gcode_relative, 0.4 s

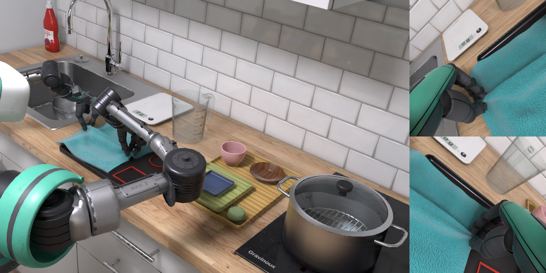R 559 -82 33, 0 2 -100, 97 -24 -1, 2, tips 15 38 125, 23 55 125, 5 55 126, -10 42 56, -22 41 51. L 622 120 31, -1 -2 -100, -95 32 0, 1, tips 16 -36 125, 25 -52 126, 9 -53 126, -10 -41 57, -21 -41 51. Base. Camera -488 -756 779, 81 34 -48, 43 -90 8

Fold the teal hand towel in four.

T1 G91 G1 X41.4 Y-15.0 Z45.5 A3.4 B-2.0 C1.5 S0.0
T2 G91 G1 X34.9 Y-14.1 Z53.7 A-4.2 B0.3 C0.6 S0.0
T2 M100 (ring) 0.0 -1.0 -1.0
T2 M100 (little) -0.5 -1.3 -1.1
